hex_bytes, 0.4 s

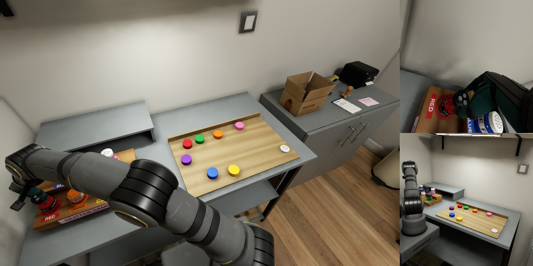R -484 523 250, 0 100 0, -98 0 18, 20, tips 12 17 104, 12 62 105, 6 37 53. Base. Camera 1485, 0 71 70, 100 0 0

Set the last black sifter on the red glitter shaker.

8057F183C800800800EF8800800800800800800800800800800800800
